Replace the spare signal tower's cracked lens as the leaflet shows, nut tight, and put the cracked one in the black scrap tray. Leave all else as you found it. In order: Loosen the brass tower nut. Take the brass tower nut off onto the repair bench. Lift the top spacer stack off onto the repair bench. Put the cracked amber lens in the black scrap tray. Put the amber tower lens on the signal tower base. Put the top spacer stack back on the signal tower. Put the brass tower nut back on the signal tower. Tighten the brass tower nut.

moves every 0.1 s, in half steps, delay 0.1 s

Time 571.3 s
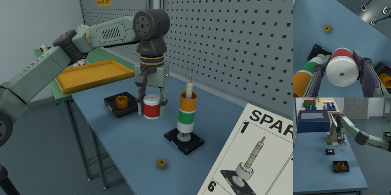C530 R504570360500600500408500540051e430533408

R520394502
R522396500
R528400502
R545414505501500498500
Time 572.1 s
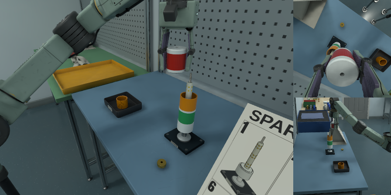C530 R522536362500600499408501540051e444518388

R553502508e531496456
R528502505e515500479
Re505500493
hold
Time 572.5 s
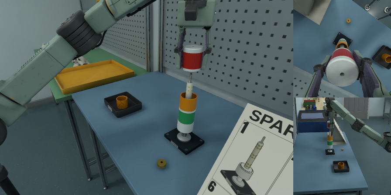C530 R531536363501600500408501540051e452517378

hold
R502524501
R502548501
R500564503499500502500
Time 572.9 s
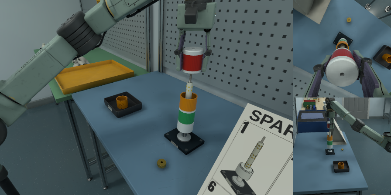C530 R531539363502600500408501540051e452518379

R500564500498500503500
R500554500
R500540500
R500530500
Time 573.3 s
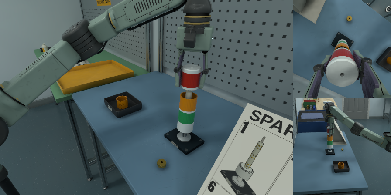C530 R531551364500600499408500540051e451523386

R500528500
R500526500502500501500
R500524500
R500514500
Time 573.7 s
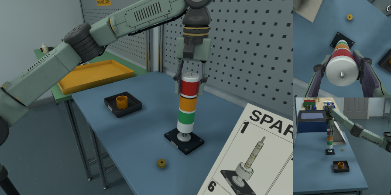C530 R531557364500600500408500540051e450526388

hold
hold
R500504500500500500521
hold
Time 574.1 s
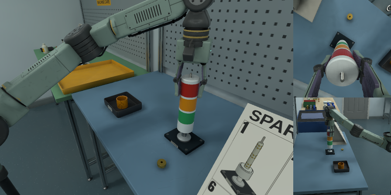C530 R531558364500600500408500540051e450526389

hold
hold
hold
hold
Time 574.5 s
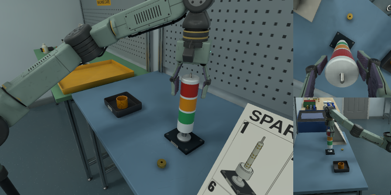C530 R531558364500600500408500540072e450527389

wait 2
R489498478
R477498452
R465498424500498500500
R461500416500490500489
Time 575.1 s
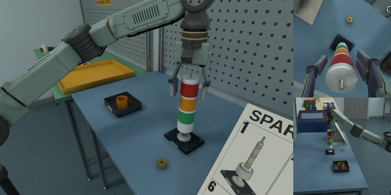C530 R529558359500600500408500540072e449526389

R466506433500468500500
R474512457499442502481
R479518478497428500500e493504510
R478524482498426499491e491510516
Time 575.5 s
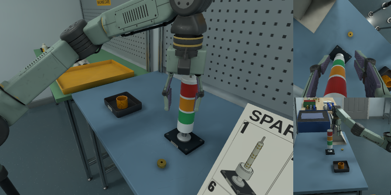C530 R522559345500600501402500519057e448523389

R479534485500426500500e489508516
R479542485499426502500e495518518
R482546487499426502500e495520518
R484546489498428499500e497516515
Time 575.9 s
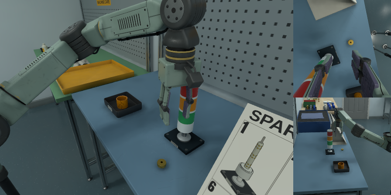C530 R518565342500600500405500467048e446525392

R482548487500426500500e497524518
R482552487500426500500e497524518
R484556489500428500500e497518515
R482558487500428500500e500528517
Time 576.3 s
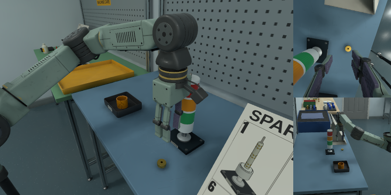C530 R514576340500600500434500425048e445530396

R482556487498430499500e501530516
R484554489498434499500
R487542491500446500500
R490528493499462502500
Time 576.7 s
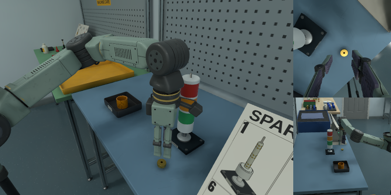C530 R511587337501600500478500402048e445534399

R495514497499480502500
R498506499500494500500
hold
hold
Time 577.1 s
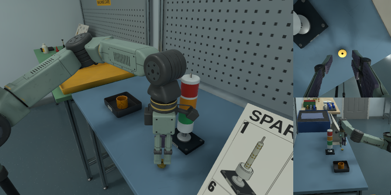C530 R510591336500600500496500400048e445534399

R500524500500500500495
R500548500500500500492
R500556500
R500548500
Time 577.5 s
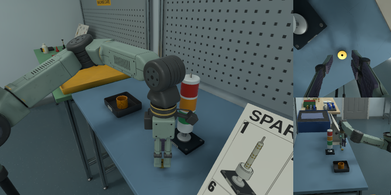C530 R510596336500600500496500400043e445536399

R500528500
hold
hold
hold
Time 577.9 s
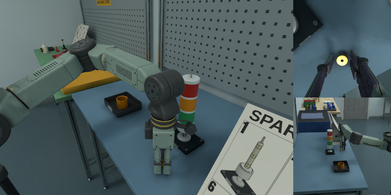C530 R510602336500600500496500400040e446539400

R500500500500500500482
hold
hold
hold
hold
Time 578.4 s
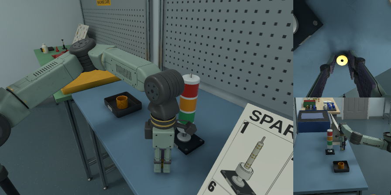C530 R510602336500600500496500400027e446539400

R500500500500500500493
hold
hold
hold
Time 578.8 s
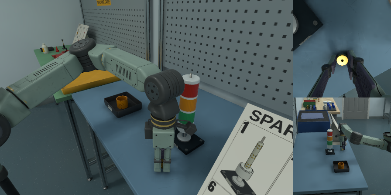C530 R510602336500600500496500400026e446539400

hold
R500476500500486500500
R500450500500470500500e493478495
R500418500500452500500e496482495
R499402502500440500500e494474491
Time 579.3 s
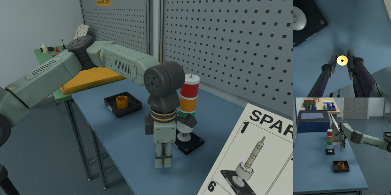C530 R510596336500600500510500400026e445536399

R500394503500434500500e498468486
R504390505500430500500e498464482
R510392510499424502500e496456478
R515400518500418500500e497460476
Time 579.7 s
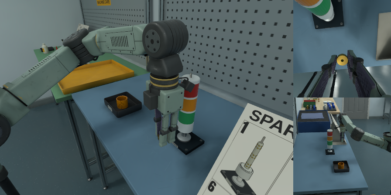C530 R510574337500600500555500416026e444531397

R517404521500416500500e499466477
R521404527500412500500e497462473
R522404528500410500500e503464468
R524412529501414498500e506468467
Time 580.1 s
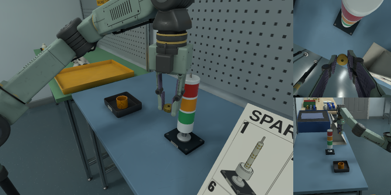C530 R514551342500600499595499469026e444521390

R529420535501412498500e502466465
R533434540500412497500e507470466
R539456549498412499500e513486470
R544476555500412500500e520498475
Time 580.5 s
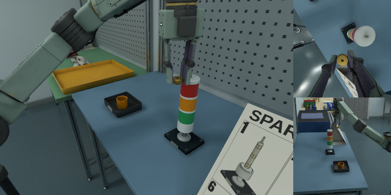C530 R521537350501600499595499531026e446516384

R548492558500416500500e522502476
R544498555500422500500e522502476
R535500544501440498500e518504481
R526502533501458498500e513502485
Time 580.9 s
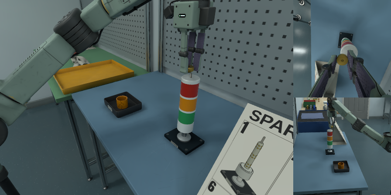C530 R529536361501600499566500576026e450516379

R515502518501478498500
hold
hold
hold
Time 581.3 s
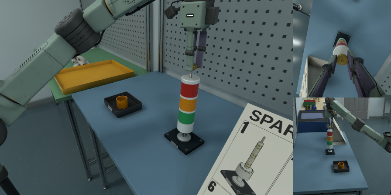C530 R531536363502600500558499582026e451516377

R500508500500500503500
R498516499
R498520499500500503500
R500516500
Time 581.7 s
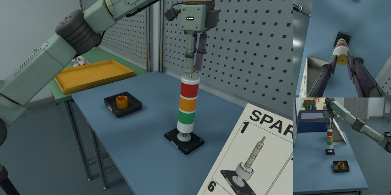C530 R531539363500600500558500582026e451517378

R500512500
R500512500
hold
hold
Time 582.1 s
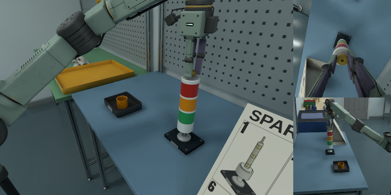C530 R531541363500600500558500582026e451518380

hold
R502502501500546500500
R502502501500590500500
R502502501500614500500
R500502500500614500500
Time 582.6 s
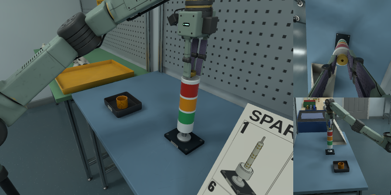C530 R531541363500600500580500560026e451519380

R500502500500614500500
R500502500500616500500
R500502500500614500500
R500502500500616500500e499500502
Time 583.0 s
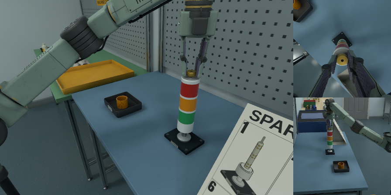C530 R531541363500600500599500484026e452521381

R500502500500616500500
R500502500500614500500e497498500
R500502500500616500500
R500502500500614500500e499500502
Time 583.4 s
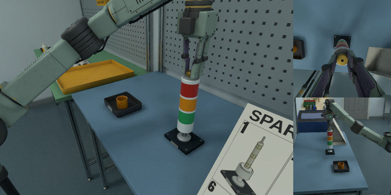C530 R531541363500600500556500417026e453521381

R500502500502614501500
R498502499502616501500e497498500
R497502500500616500500
R497502500500616500500e499498502
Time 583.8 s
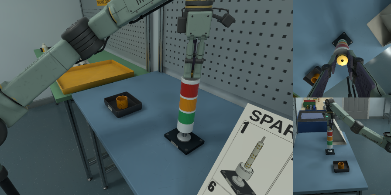C530 R531541363500600500478500402026e453521381

R497502500502614501500
R497502500502616501500e500498500
R499502502502614501500
R499502502502614501500e500498500
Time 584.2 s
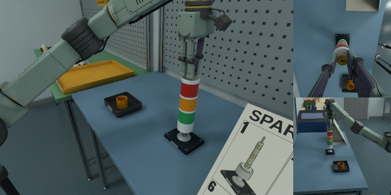C530 R531541363501600500414501449026e453521381

R499502502502616501500
R499502502502616501500e498498499
R499502502502614501500
R499502502502616501500e498498499
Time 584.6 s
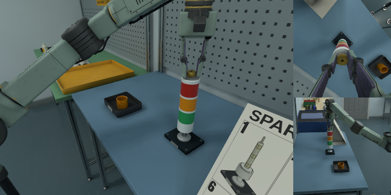C530 R531541363501600500404501528026e453521381

R499502502502618501500
R499502502502614501500e497498500
R499502502502614501500
R499502502500608500500e499496502
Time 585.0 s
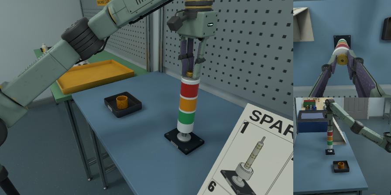C530 R531541363500600500454500589026e453521381

R500502503500570500500
hold
R500502503502504501500
hold
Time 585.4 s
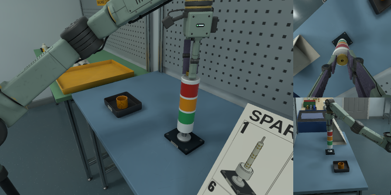C530 R531541363500600500504500600026e452521381

hold
R500500500500500500500
hold
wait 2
R500500500500500500510
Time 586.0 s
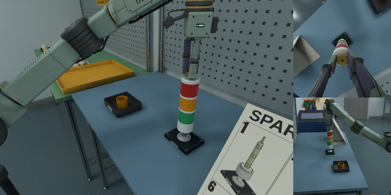C530 R531541363500600500505500600026e453521381

R500500500500500500509
hold
R500500500
R500500500500496500500
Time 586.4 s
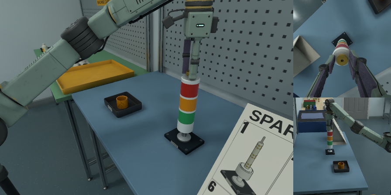C530 R531542363500600500505500600035e453521381

R500500500500460500500
R500500500500418500500
R500498503500390500500
R500498503500384500500
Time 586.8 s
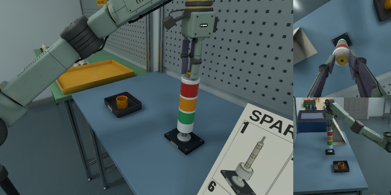C530 R531541363500600500477500597035e452520381

R502498501500382500500
R501500498500384500500
R501500498500384500500
R500500500500382500500
